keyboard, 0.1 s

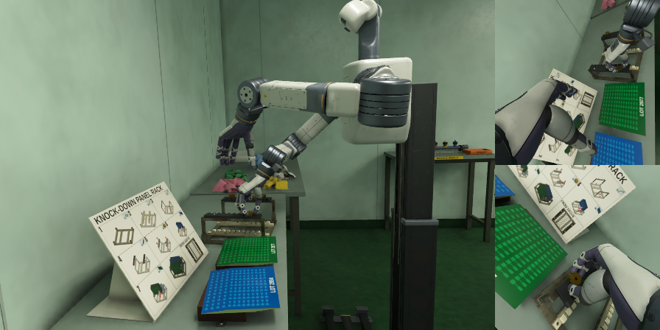R -7 385 1281, 1 100 -1, -98 1 -20, 18, tips 15 31 124, 24 63 125, 6 64 124, -10 43 56, -22 42 51. L -26 160 1024, 0 100 0, 57 0 -82, 96, tips 15 12 123, 21 -106 124, 4 -106 125, -13 -107 122, -28 -104 102. Base. Camera 1336, -1 16 99, 100 5 0

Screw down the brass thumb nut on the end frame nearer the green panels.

R> e12 x15 thumb 0 -2 1 index 0 1 1
